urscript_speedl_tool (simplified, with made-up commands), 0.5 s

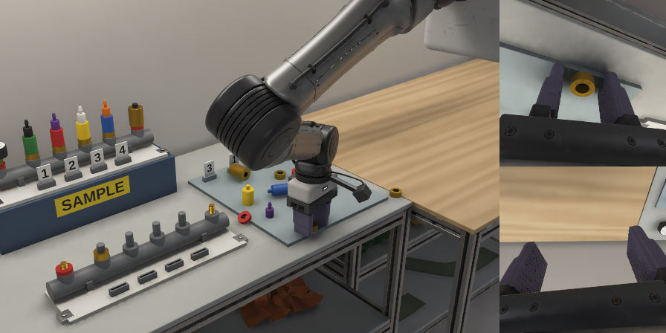R 311 371 1536, 0 100 0, -66 0 -75, 94. L 115 647 1062, 0 100 0, -66 0 -75, 42. Base. Camera 1428, 0 44 90, 100 1 0

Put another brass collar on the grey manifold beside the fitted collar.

right: speedl(in_tool([0.000, 0.000, 0.000, 0.00, 0.00, 0.00]), a=5)
right: rq_move(0)
left: speedl(in_tool([0.000, 0.000, 0.000, 0.00, 0.00, 0.00]), a=5)
left: rq_move(245)
set_base([0.000, 0.000, 0.000])
